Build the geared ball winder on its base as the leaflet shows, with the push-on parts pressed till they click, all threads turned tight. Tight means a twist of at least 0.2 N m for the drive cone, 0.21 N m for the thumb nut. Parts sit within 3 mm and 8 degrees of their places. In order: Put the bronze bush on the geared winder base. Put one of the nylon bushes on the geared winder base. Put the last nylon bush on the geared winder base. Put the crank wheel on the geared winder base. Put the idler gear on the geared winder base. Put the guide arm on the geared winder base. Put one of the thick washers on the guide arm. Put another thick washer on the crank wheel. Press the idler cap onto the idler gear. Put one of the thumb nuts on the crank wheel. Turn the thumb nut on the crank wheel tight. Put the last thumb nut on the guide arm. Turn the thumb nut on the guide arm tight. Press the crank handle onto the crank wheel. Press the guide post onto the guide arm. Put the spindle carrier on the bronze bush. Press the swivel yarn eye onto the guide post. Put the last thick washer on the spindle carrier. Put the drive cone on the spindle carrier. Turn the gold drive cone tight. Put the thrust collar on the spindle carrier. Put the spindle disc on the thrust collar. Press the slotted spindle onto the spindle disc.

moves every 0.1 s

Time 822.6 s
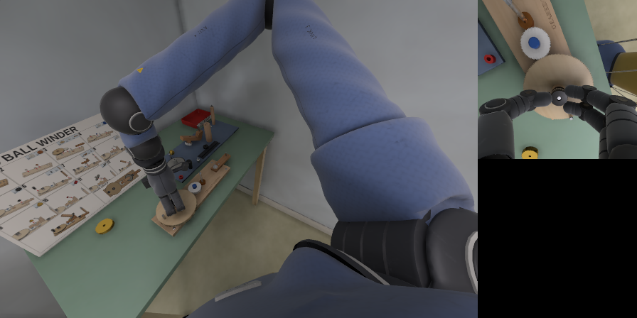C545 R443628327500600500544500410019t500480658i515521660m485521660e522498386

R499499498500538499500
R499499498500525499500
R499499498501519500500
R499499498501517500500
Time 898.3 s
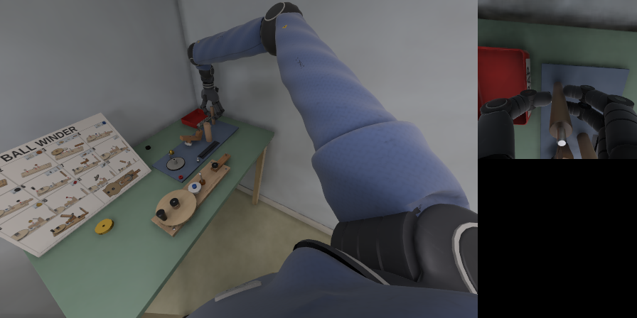C545 R459628475500600500586500449017t500479659i515518660m485519660e531515393

Rt500503500i500495500m500495500
Rt500500499i500499499m500499499
R499498498t500503497i500497498m500498498
Rt500506495i500495496m500497497
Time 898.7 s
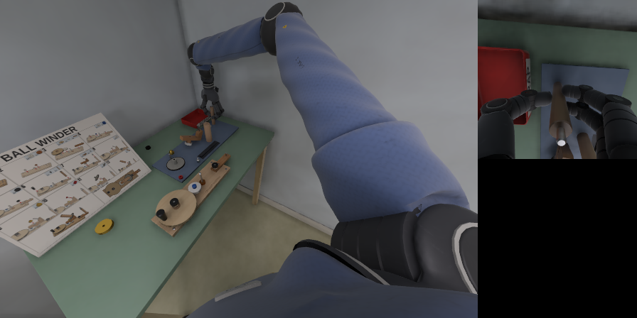C545 R459628475500600500586500449012t500481659i515516660m485515660e531515393

Rt500505496i500496497m500497498
R500498499t500506498i500494498m500496499
hold
hold
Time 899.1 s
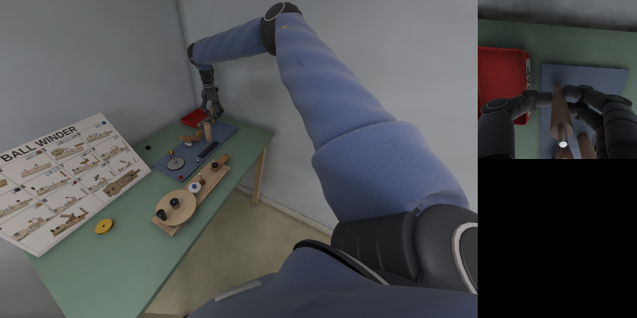C545 R459628475500600500586500449011t500482658i515516660m485514659e531515393

Ri500493497
hold
R500495498
R499489498
R499481499
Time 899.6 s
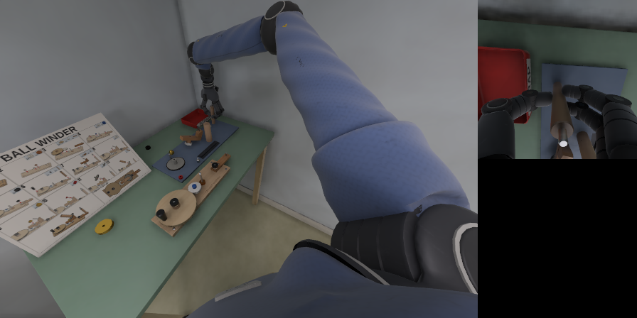C545 R459627475500600500586500449011t500482659i515516660m485514660e531514393

R500474499
R500467498
R500460498
R501456492
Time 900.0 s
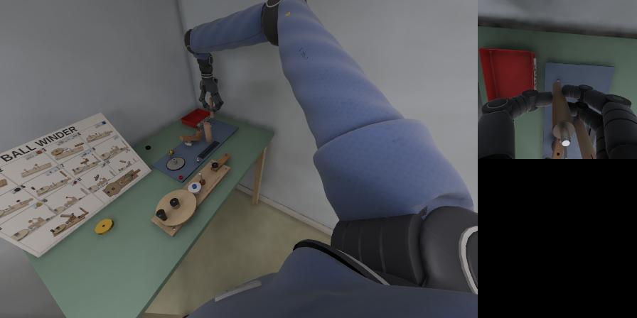C545 R459613475500600500586500449010t500482658i515516660m485514660e531507391

R504453481
R508461465
R513475451t500506497i500492496m500496498
R515488443499500500500t500507496m500495498e546484495
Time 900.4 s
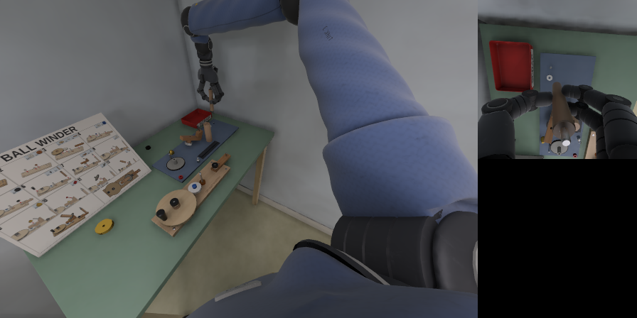C545 R463598462500600501586501449010t500482658i515516660m485514660e544495387

R515493439t500508496i500491495e545488495
R514494438e542491494
R514495438e539494494
R515495438e536496494
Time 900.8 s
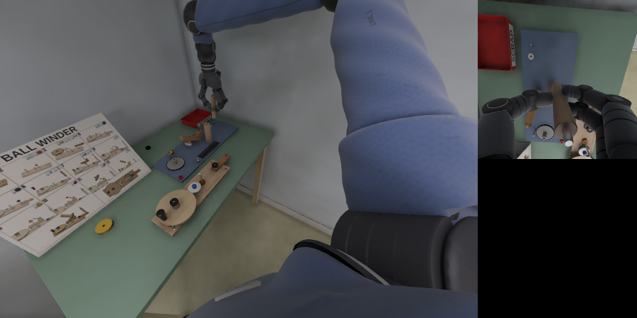C545 R469596437500600502586501449010t500482658i515516660m485514660e564490384

R515494438e534497494
R515495438e530499494
R515495439e528499493
R514502443e522493491
